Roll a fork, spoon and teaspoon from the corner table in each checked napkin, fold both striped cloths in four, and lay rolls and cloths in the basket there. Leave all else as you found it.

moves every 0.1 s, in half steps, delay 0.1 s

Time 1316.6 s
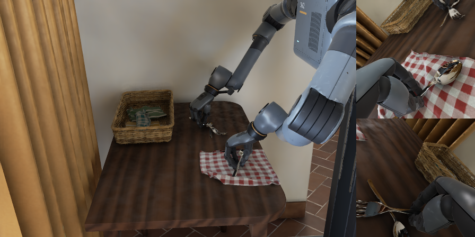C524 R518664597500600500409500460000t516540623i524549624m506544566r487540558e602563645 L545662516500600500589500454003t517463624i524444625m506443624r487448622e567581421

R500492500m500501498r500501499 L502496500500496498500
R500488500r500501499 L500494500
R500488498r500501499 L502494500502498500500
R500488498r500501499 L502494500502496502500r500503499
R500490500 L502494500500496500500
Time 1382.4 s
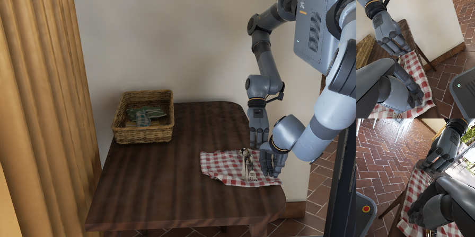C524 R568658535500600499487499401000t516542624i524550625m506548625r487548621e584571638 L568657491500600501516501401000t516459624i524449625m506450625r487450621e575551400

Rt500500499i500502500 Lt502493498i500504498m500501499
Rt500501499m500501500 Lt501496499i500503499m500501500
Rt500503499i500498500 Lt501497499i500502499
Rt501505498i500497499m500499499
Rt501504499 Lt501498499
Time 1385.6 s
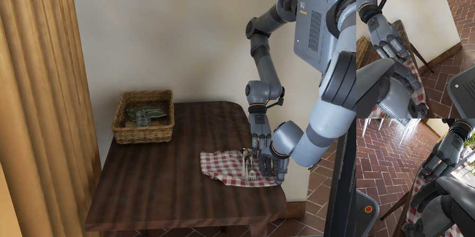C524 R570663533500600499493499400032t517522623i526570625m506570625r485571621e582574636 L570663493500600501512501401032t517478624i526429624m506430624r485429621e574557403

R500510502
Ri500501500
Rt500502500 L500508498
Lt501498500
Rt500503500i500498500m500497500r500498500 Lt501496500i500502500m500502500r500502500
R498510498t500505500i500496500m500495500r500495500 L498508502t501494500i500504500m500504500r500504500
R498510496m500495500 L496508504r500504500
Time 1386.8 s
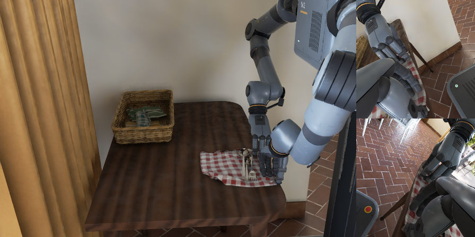C524 R569663531500600500493500400022t516523624i525562624m506560625r486561621e581576634 L570663495500600500512500401025t516479624i525437624m506438624r486438621e571557404

R496510496t500508499i500496500m500494499r500495500 L495508507i500504500m500504500r500504500
R496510498t500509499i499495500m500494499r500495500 L494508505t501491499i500504500m500504500r500504500
R498510498t500509500i499494500m500495500r500495500 L494508505i500504500m500504500r500504500
R498508498t501507500m500496501r500495500 Lt500491499i500505500m500504500r500504500
Rt501507499i499494499m500495500r500495500 Li500505500m500504500r500505500
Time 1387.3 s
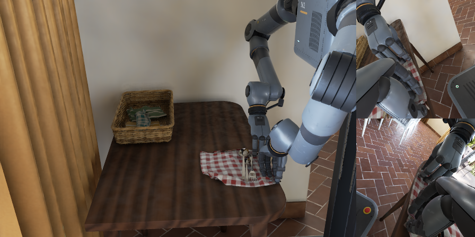C524 R569663530500600499493499400008t516529624i524556625m506552625r487554621e581576634 L570663496500600500512500401017t517477624i524443625m506443624r487443621e570557405

Rt501509499i499493499m500495500r500495500 Lt500491499i500505500m500505500r500505500
Rt501508499 L498506500i499505500m500505500r500505500
R498506502t501507500 Lt500492500i499506499m500505500r500505500
Rt501504499i500499499m500499499r500499500 Lt500495500m500504500r500504500
Rt501512496i500494498m500496498 L498504496t500495500m500503500
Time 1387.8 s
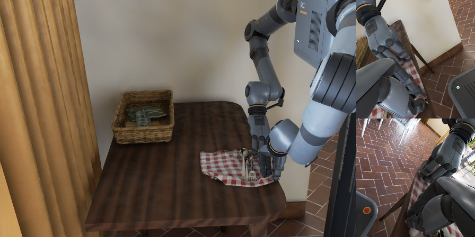C524 R569663530500600499493499400000t517536624i524549624m506548625r487548621e581576634 L569663497500600501512501401000t517467624i524450625m506450625r487451621e570558405

R500506502t502522492i499489495m500493496 Lt500494500
Rt504528488i499487494m500491495 L498504498t500493500
Lt500492499
Lt500494499i500501500
Rt505524489 Lt501486496i499507498m500504498
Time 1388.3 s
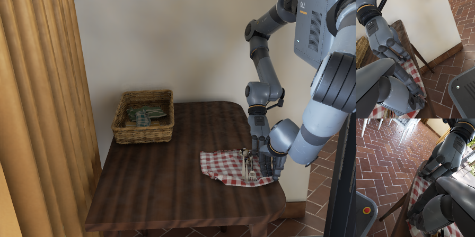C524 R569663530500600499493499400000t515541623i523547624m506546624r487548621e581576634 L569663496500600501512501401000t517465625i524449625m506451625r487452621e570557405

Lt502477491i499513495m500507496
R498502500 Lt504469487i499517493m500509495
Lt504470487
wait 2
R500500502 L498502500
R500496502 L498498500
R500494500 L498494500
R498492500 L500492500
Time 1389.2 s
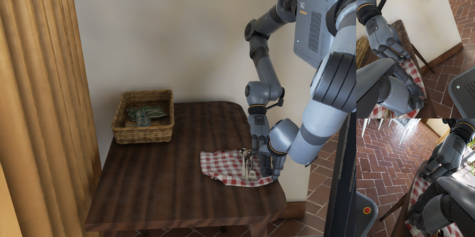C524 R569663530500600499493499400000t515541623i524547624m506546624r487548621e581576634 L569662496500600501512501401000t516464624i524450625m506452625r487452621e570557405

R500490500 L500492498
R500490502 L500492498
R498490504 L498490498
R499490508 L498490496
R499488510 L497490494
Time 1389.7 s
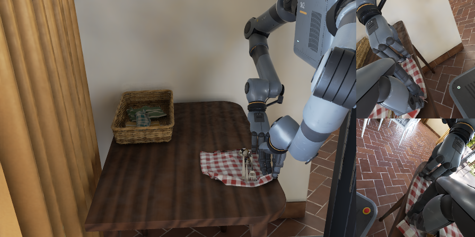C524 R569660531500600499493499400000t515541623i524547624m506546624r487548621e581574635 L569660496500600501512501401000t516463624i524450625m506452625r487452621e570555404

R499488510 L497490494
R499494506t503508498i500498499m500502499r500504500 L497494494
Rt502507498i500499499
Rt501504498i500500499m500503499
Rt501502499i500502500m500502500
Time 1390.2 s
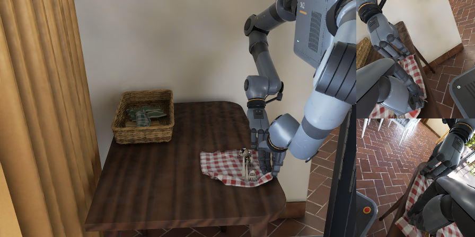C524 R568658533500600499493499400000t515540623i524548624m506549624r487551621e581572637 L568658495500600501512501401000t516463624i524450625m506452625r487452621e571553403

Rt501501499
Ri500505501
R500500500500498502500t501499500i501508502m500504501r500504500
R498500498500498504500t501491500i501515502m500512501r499507500
R498502498500498504500t501487500i502519501m500514500r499511500
R498504498502496504500t500488500i501515499m500512500r499508499
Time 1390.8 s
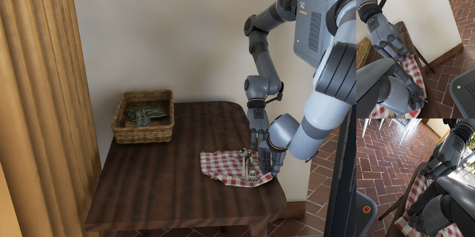C524 R568658533499600499494499400002t516536623i524554626m506555625r487555621e581572636 L568658495500600501512501401000t516463624i524450625m506452625r487452621e571553403

R500504498503496506500t500494500m500507500r499509500
Rr499507500
R500500500500498502500
Rm500501500
Rt501501501i500499500
